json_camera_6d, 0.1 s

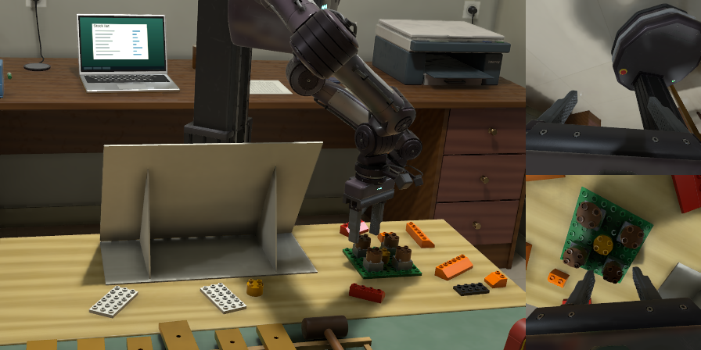R 213 121 1672, -6 94 34, -72 19 -67, 59. L 280 80 2249, -56 78 28, -16 23 -96, 110. Base. Camera 1472, 6 -94 -34
{"right": {"position": [0.213, 0.121, 1.672], "rotation": [0.696, 0.286, -0.659, -0.715, 0.194, -0.671], "gripper": 0.059}, "left": {"position": [0.280, 0.080, 2.249], "rotation": [0.816, 0.578, 0.002, -0.160, 0.229, -0.960], "gripper": 0.110}, "base": [0.000, 0.000, 0.000]}

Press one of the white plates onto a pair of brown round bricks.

{"right": {"position": [0.211, 0.105, 1.650], "rotation": [0.695, 0.303, -0.653, -0.715, 0.191, -0.673], "gripper": 0.060}, "left": {"position": [0.280, 0.080, 2.249], "rotation": [0.816, 0.578, 0.001, -0.160, 0.229, -0.960], "gripper": 0.110}, "base": [0.000, 0.000, 0.000]}
